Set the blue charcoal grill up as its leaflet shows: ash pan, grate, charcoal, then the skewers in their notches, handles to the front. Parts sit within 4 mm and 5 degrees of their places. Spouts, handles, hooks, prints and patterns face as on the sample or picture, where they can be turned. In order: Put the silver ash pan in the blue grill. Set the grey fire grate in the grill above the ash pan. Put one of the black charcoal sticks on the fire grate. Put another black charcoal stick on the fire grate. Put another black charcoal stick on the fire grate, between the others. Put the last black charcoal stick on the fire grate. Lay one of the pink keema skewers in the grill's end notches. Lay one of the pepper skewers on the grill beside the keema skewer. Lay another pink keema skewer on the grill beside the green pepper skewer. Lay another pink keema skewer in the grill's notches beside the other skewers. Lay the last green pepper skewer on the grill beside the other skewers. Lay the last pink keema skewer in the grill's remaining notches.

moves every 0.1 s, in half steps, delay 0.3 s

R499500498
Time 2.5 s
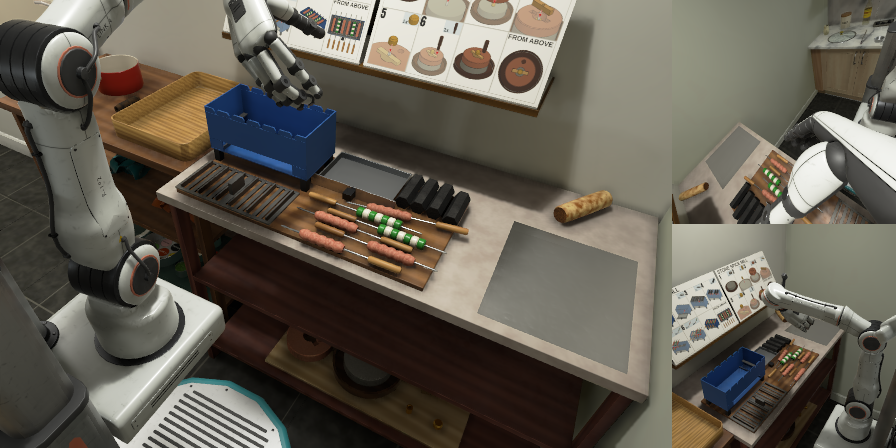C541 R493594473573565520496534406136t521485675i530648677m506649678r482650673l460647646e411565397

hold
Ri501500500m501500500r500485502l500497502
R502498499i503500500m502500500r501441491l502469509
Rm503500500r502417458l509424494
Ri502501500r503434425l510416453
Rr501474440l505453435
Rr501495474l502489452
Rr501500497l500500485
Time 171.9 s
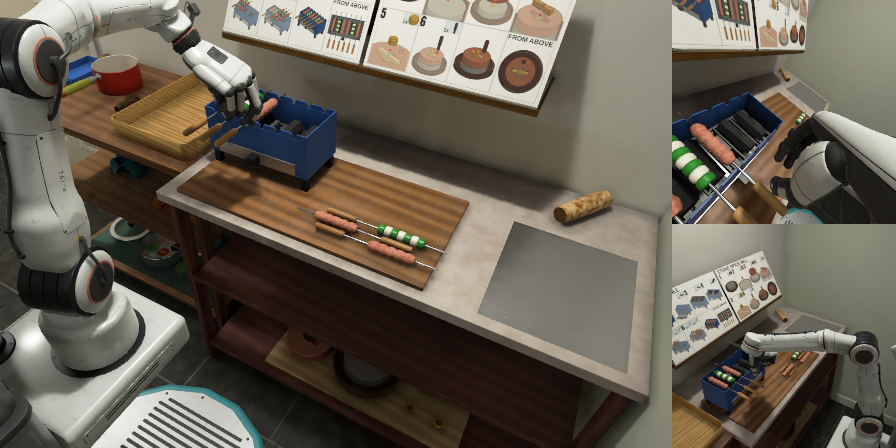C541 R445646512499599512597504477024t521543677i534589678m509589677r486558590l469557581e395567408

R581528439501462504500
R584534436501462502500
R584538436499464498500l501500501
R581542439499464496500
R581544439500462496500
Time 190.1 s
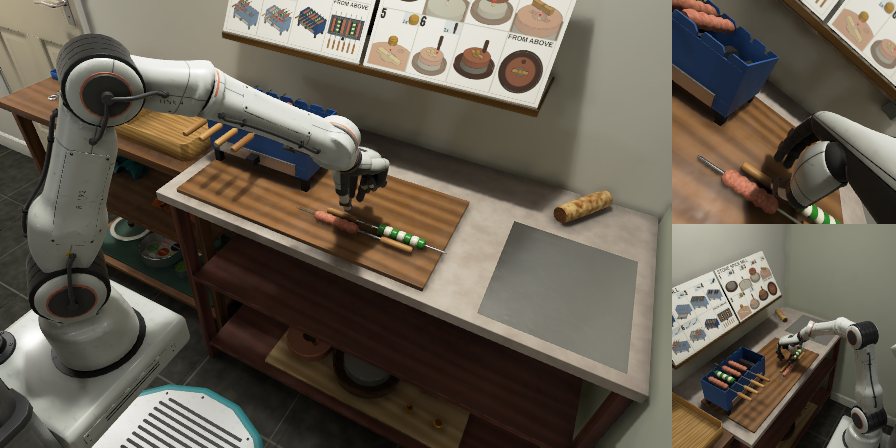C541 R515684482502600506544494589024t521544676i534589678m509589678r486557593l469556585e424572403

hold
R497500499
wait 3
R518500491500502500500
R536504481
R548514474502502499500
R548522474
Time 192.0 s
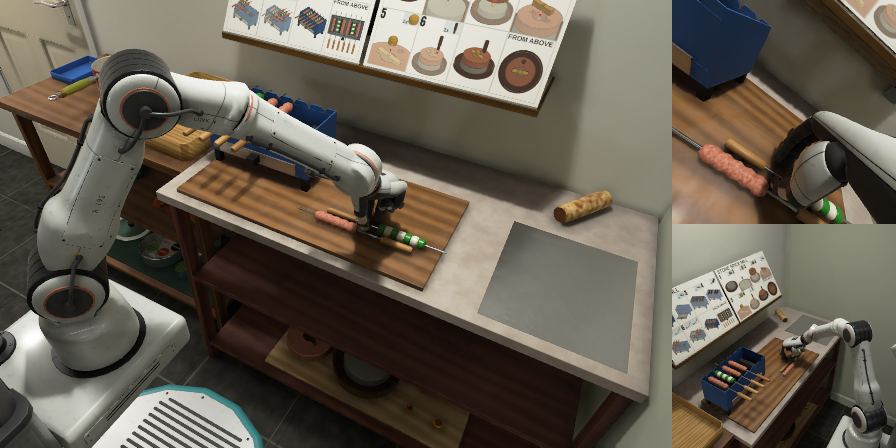C541 R526696478503600506546493589024t521543676i534589678m509589678r486557593l469556585e435578406

R504474511
R501454502
R499450496
R496460495
R497476497
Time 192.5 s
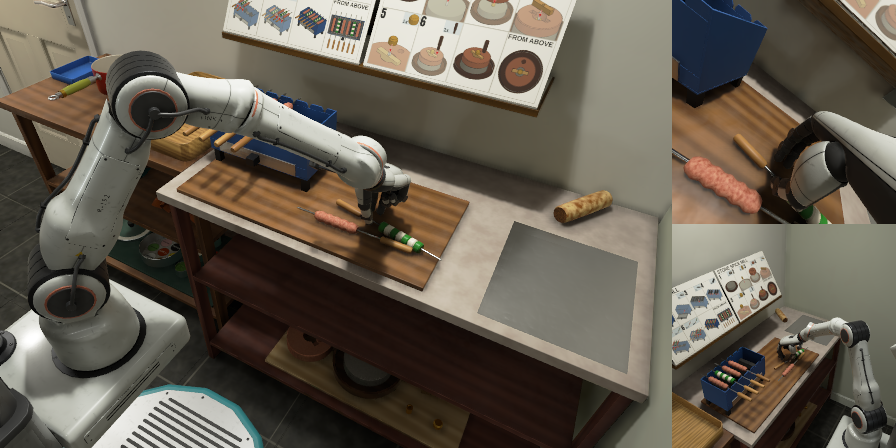C541 R529692482503600506546493589024t521543676i534589678m509589678r486557593l469556585e436579407

hold
hold
hold
R489492509503506497500
R477486518506512493500
R460484525505518496500
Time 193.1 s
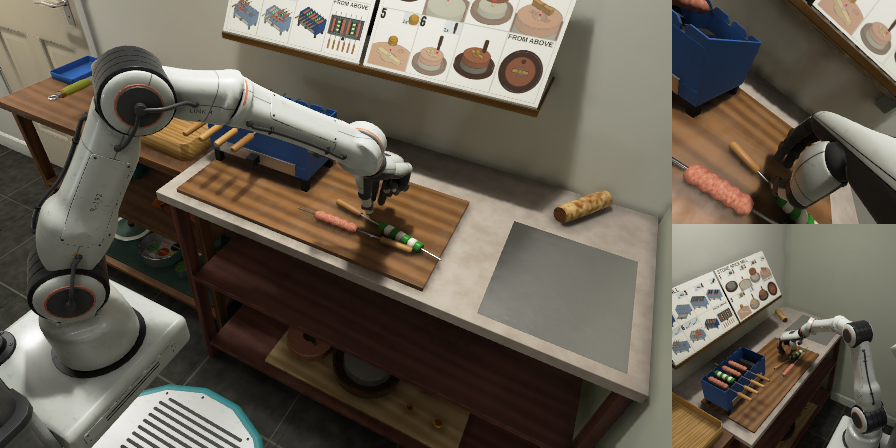C541 R528685482503600507546493589024t521543676i534589678m509589678r486557593l469556585e433577406

R450486527500520500500
R457496517497516503500
R473502507495510504500
R487504499
R494500500499500503500
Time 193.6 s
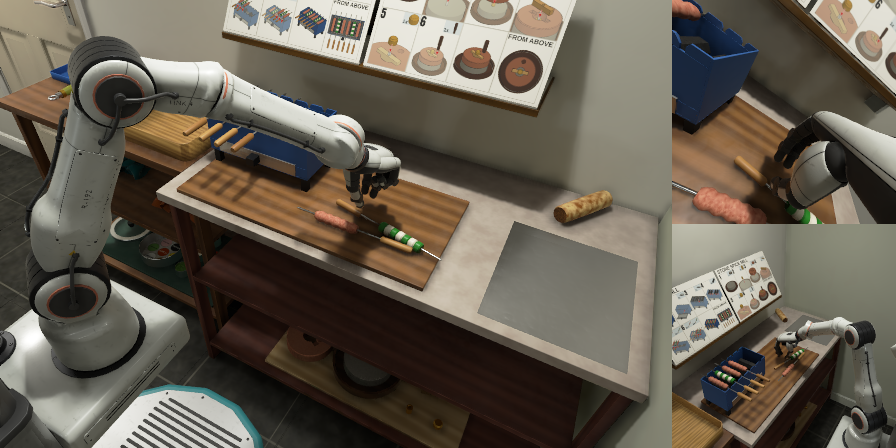C541 R522683487506599508556490582024t521543676i534589678m509589678r486557593l469556585e425573405

hold
hold
hold
R499518496500504500500
R499538496500508500500
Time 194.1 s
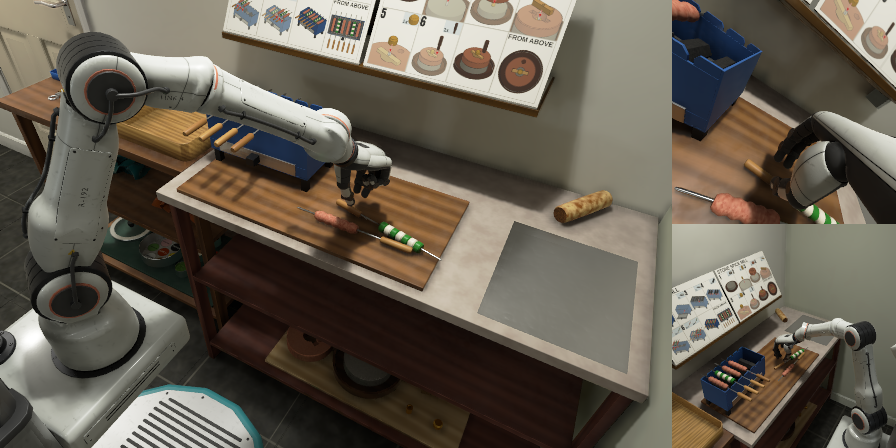C541 R518684488503600506560493580024t521543676i534589678m509589678r486557593l469556585e423573406

R497548497500508500500
R495544498499506498500
R497532499499504498500
R497522499
R499510498
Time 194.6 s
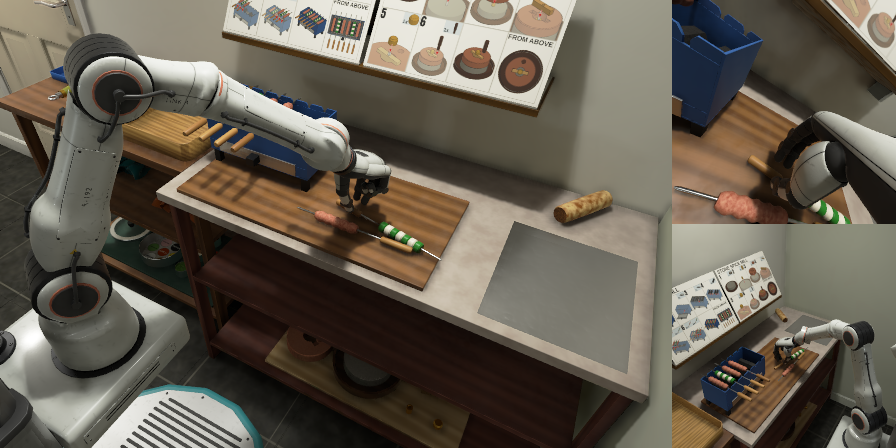C541 R518691487503600506563494577024t521543676i534589678m509589678r486557593l469556585e425574408

hold
R499500498
hold
Rt500502500i500498500m500497500
Rt500504500i500496500m500495500
Rm500495500
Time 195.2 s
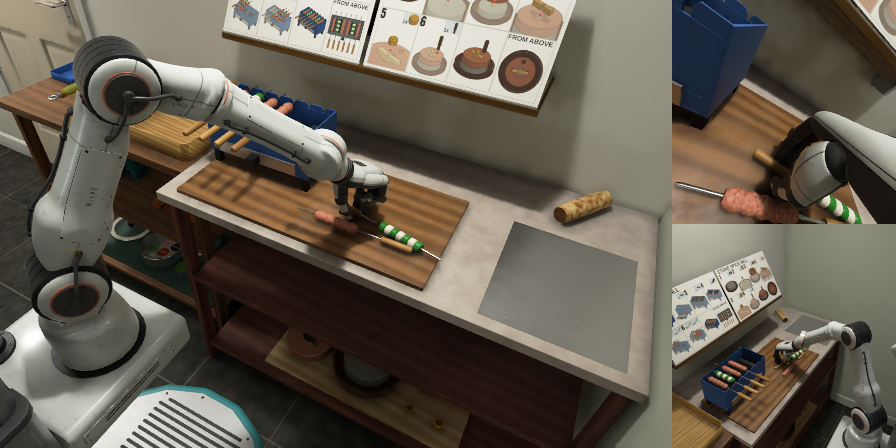C541 R517696487504600505564494576024t521544676i534589678m509589678r486557593l469556585e427575409

Rt500505500i500496500m500494500
Rt500505500i500496500m500494500
Rt500506500i500496501m500494500
Rt500501499i500496500m500500499
Ri500494500
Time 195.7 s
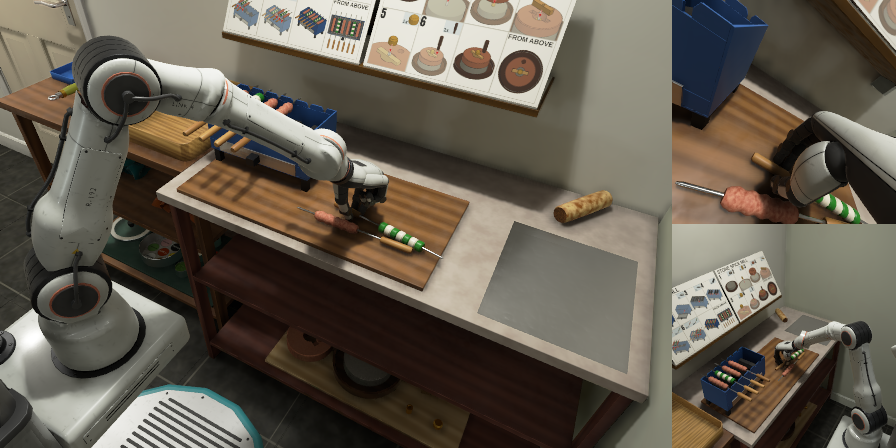C541 R517696487504600505564494576016t521545677i534584678m509582678r486557593l469556585e427575409

Ri500496500
Rt501516497i498495498m499492498r500501499l501500498
Rt502529491i497490495m499486495r500500496l501500496
Rt504538486i496485493m499484493r500500496
R500498500m499484492r500500496l501501496
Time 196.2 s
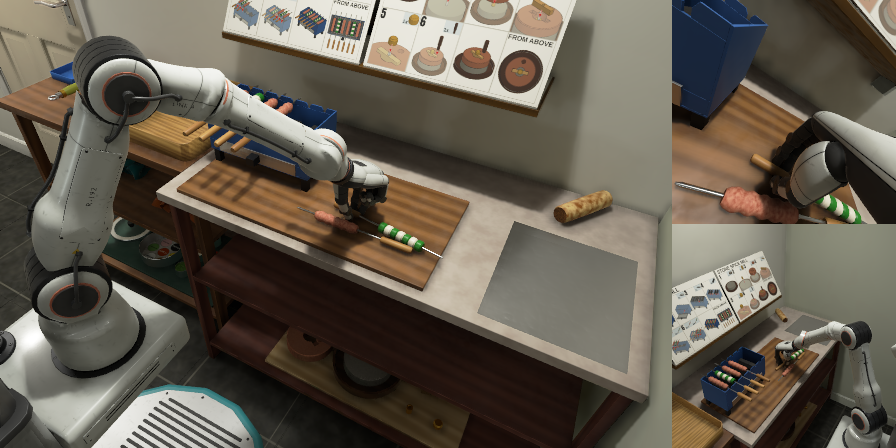C541 R517696487504600505564494576014t521545677i535579679m509581678r486557593l469556585e427575409

R498482501499500496500r500500496l501501496
R498462501497500493500r500501496
R494440502496498491500t503535487r500501496l500501497
R490430502496492489500r500501496l500501497
R481432501498482486500
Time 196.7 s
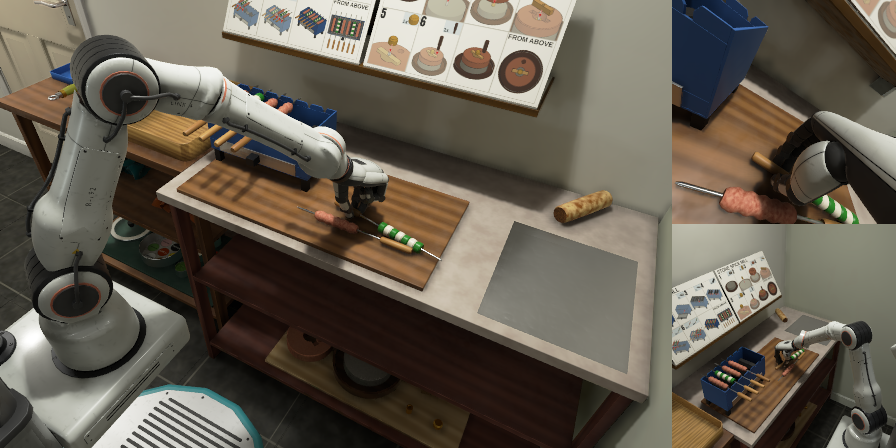C541 R517694487505600504564494576010t522548677i533579678m510580678r486557587l470557578e426575409

R474444500502474484500r499501497l500501497
R471454499506470487500
R473456498506470489500m498483491r499502498l500501498
R472456500508468488500
R468456502509466485500
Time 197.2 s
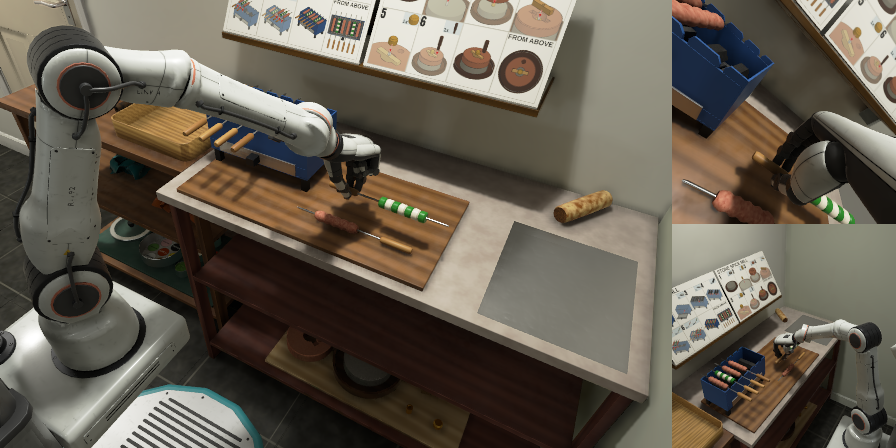C541 R514678488517598505551487585010t522548677i533579678m510580678r486558581l469559574e416570403

R464458502507466486500r500502499
R461458500507466486500
R460460501507464486500
R458462502506464487500
R454462503502464488500
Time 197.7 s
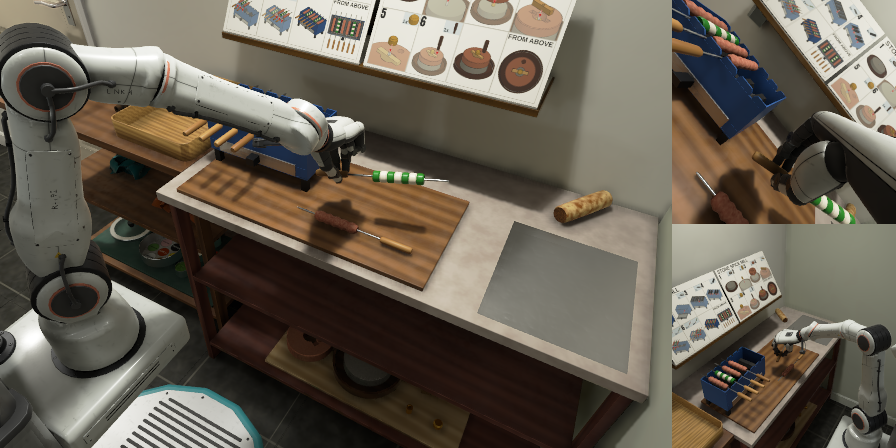C541 R506666490526595519521476595010t522548677i533579678m510580678r486560580l469559572e409567397

R450464505499464492500
R447468506498464494500
R443470508496462495500
R442472511495462493500
R440478511493462494500
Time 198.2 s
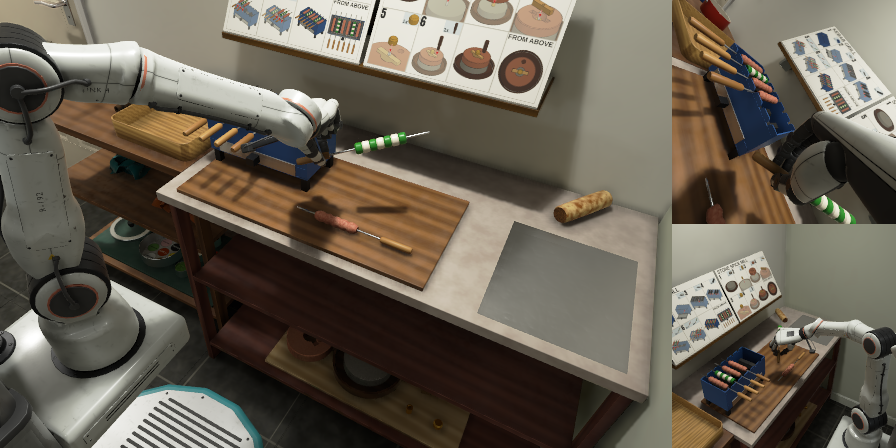C541 R494656491529591530486473595010t522548677i533579678m510580678r486561579l469559572e403566393

R439482514494462496500
R441486515492462497500
R447490517489462500500t502534487m498482491
R454492521486464503500
R461494522483466507500
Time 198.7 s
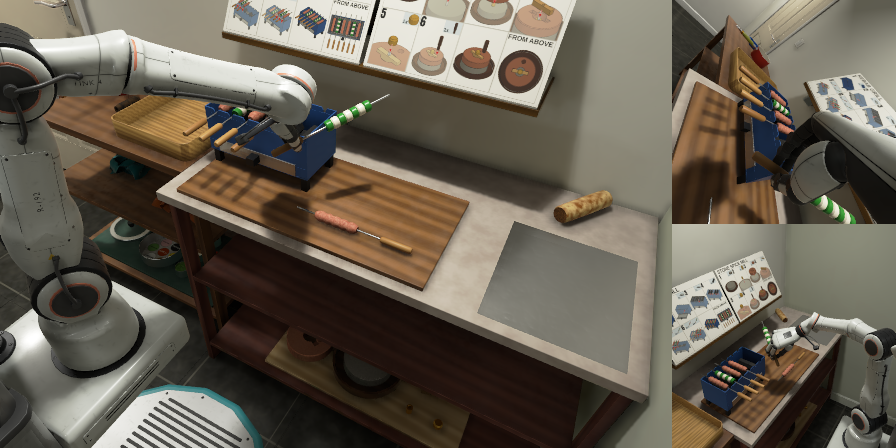C541 R477650495523591535452479585010t522548677i533579678m510580678r486561579l469559572e400565392

R466494522482468509500
R470494523480470510500
R475494523480470510500i498485494m497482490
R479496522480470510500
R480496519481472507500
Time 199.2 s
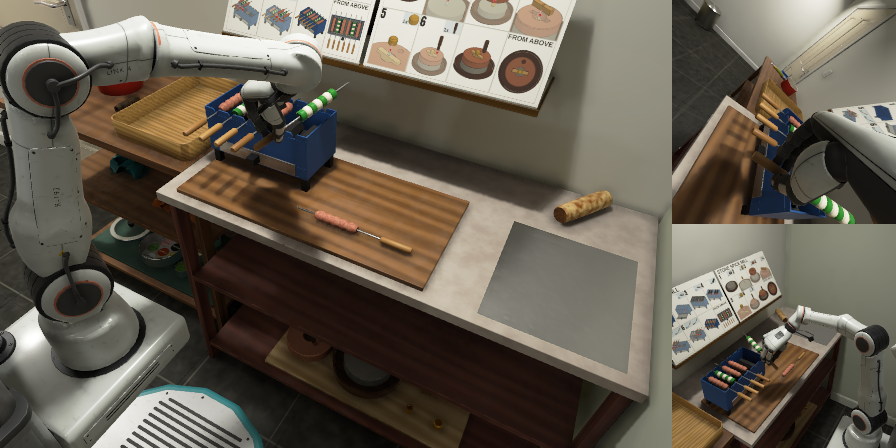C541 R465648501510596527428488568010t522548677i533579678m511580678r486561579l469559572e408567399

R484496515487480505500
R487496512491488504500i496487495m498481490
R493498505494494502500
hold
hold
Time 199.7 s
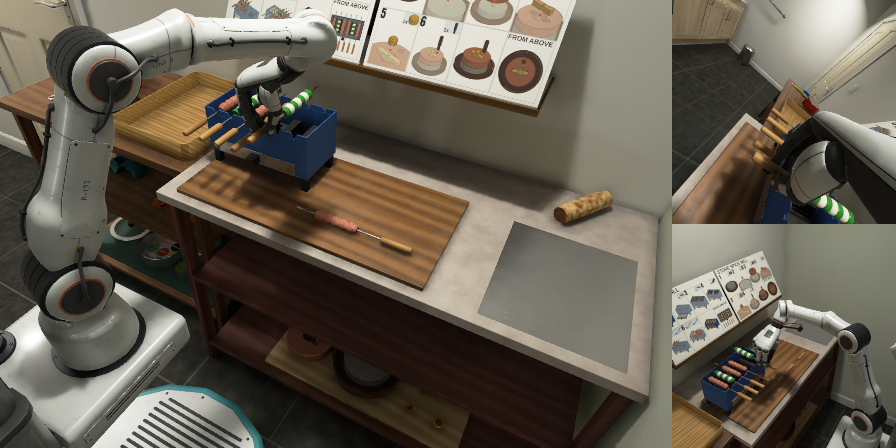C541 R460647505499599513414492551010t521548677i535579678m509580678r486561579l469559572e418573412

R499496498503500501500
hold
hold
R499514498500498500500
R499532498496496501500
